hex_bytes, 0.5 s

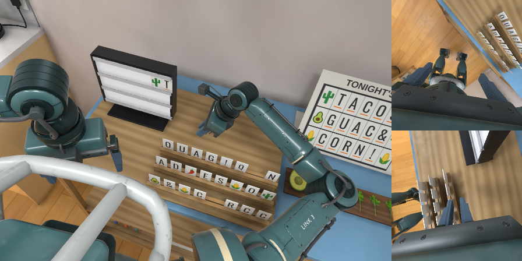R 61 649 496, -43 89 14, 30 -1 95, 16. L -179 452 238, 0 100 0, 97 0 24, 110. Base. Camera 832, 5 80 60, 100 -7 0

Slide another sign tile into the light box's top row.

67C6BE8DC800800800DA2800800800800800800000800800800
